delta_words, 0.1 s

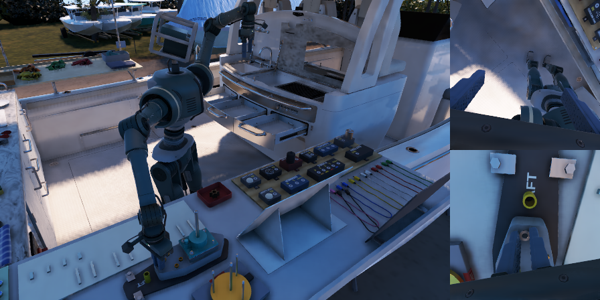R -218 799 631, 0 100 0, -77 0 64, 14. L 115 330 1574, 0 100 0, -31 0 -95, 110. Base. Camera 865, 0 51 86, 100 0 0

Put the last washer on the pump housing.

R up 3 tipaway 0 close 5 L right 0 B500500500
